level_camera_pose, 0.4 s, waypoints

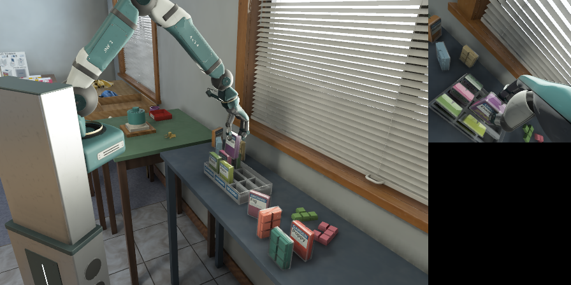R 82 446 1087, -19 97 -15, 86 24 44, 19, tips 15 31 123, 21 65 124, 4 66 124. Base. Camera 643, 1 39 92, 100 -2 0
R521611522481597485586524544019t500500500i500500500m500500500 B500500500

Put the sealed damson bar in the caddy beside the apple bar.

R525626521483597484586522546004t502521493i500485495m500491497
